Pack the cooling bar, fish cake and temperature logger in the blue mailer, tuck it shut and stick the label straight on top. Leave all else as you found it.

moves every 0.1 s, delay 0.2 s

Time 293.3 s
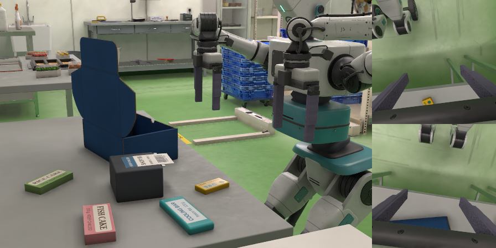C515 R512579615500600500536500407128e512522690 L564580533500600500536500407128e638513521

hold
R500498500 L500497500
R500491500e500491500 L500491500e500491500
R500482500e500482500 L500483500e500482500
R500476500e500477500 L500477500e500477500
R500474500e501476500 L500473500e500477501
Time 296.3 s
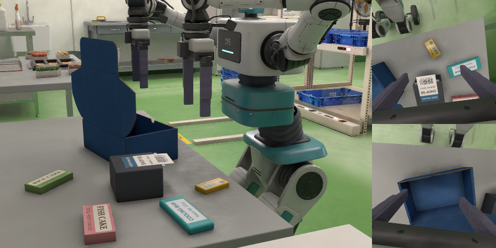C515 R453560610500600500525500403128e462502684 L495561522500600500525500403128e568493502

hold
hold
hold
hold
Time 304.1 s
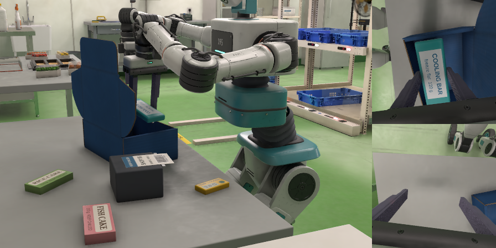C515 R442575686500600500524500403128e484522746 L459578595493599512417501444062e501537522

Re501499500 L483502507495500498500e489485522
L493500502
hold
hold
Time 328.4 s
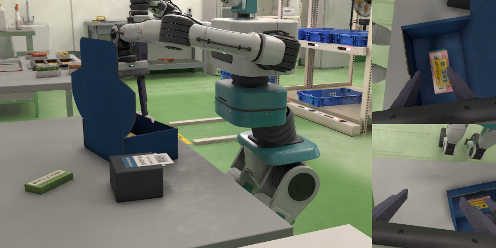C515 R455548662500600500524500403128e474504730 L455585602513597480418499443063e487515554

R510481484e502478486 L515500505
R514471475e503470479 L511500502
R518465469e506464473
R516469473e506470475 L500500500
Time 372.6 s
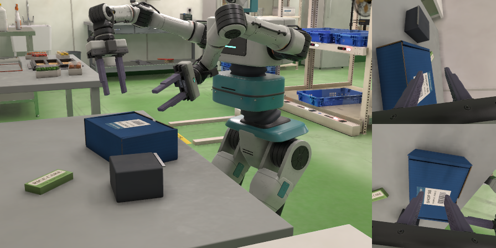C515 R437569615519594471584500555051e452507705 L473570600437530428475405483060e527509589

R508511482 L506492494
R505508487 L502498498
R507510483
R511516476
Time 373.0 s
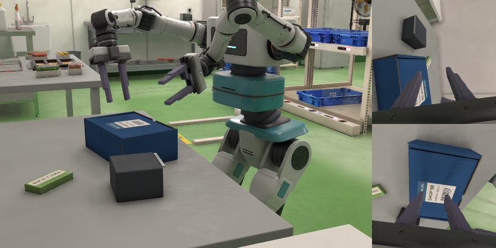C515 R440574607519594472583500555051e455511696 L477564595438530428475405483060e534499586

R513523473
R510527476
R505525486
R501520495
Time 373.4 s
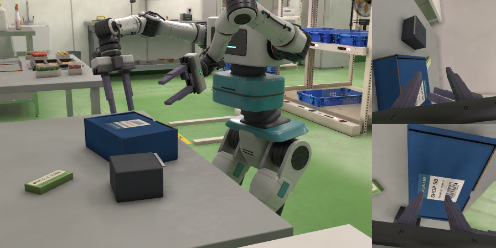C515 R444581597519594472583499555051e459516687 L477564595438530427475405483060e534499586

R500515500
R500512501
hold
R500505501
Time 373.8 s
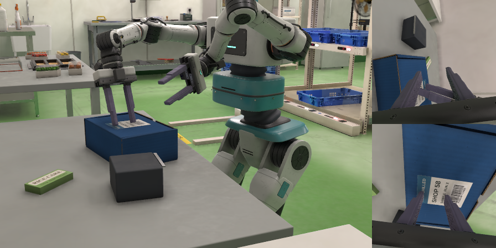C515 R445589595519594471583500555051e461521683 L477564595438529427475405483060e534499586

R500499501
R503493503
R510491507501500500500
R516495511
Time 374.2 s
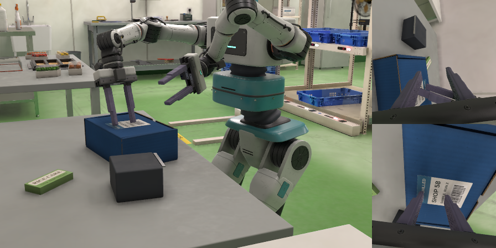C515 R446588595519594471583500555051e460520685 L477565595438530427475405483060e534499586

R514502510
R509507507
R504509503
R501509501
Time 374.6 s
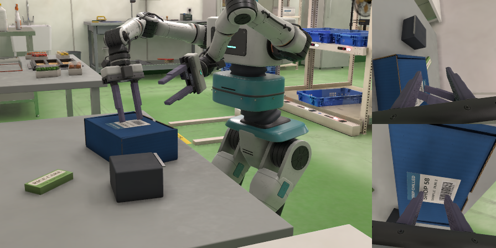C515 R451588599518594472583500555051e456517691 L477564595438530427475405483060e534499586

R500506500
R500504500
R500496501
R499485504501500499523
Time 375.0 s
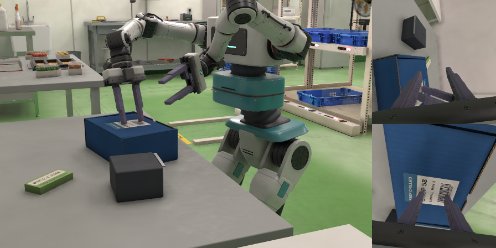C515 R452589599518594471583501555051e456517691 L477564595438529427475405483060e534499586

R498473512
R497467520500500500540
R497466524500499500540
R497468524500499500540
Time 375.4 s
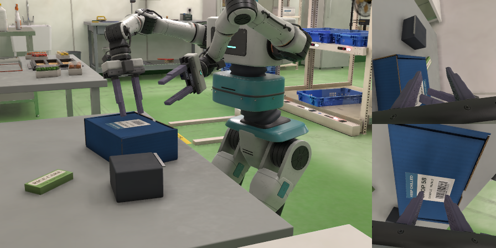C515 R451579604518594472584500555051e454511696 L477564595438530427475405483060e534499586

R498475520500500499540
R498483514
R499492507
hold
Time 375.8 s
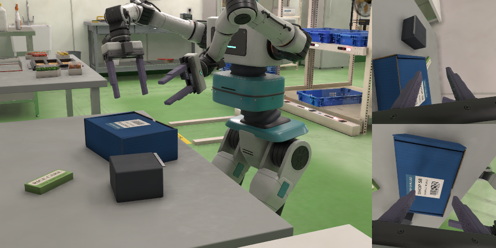C515 R450568613519594471583500555109e452505705 L477564595438529427475405483060e534499586

hold
hold
hold
hold
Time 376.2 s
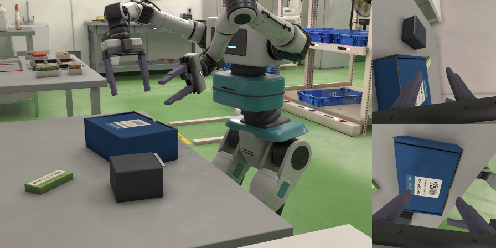C515 R450568613519594472583500555110e452504706 L477564595438530427475405483060e534499586

hold
hold
hold
hold
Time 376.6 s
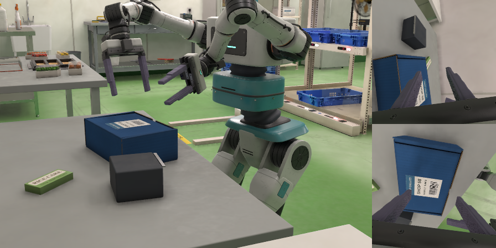C515 R450568613519594472583500555110e452505706 L477564595438530427475405483060e534499586

hold
hold
hold
hold
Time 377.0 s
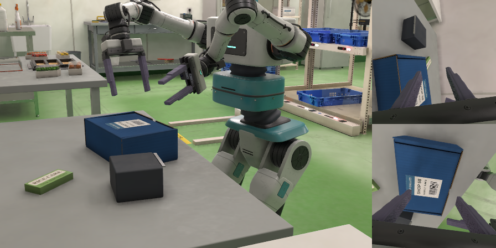C515 R450568613519594472583500555110e452505706 L477564595438530427475405483060e534499586

done
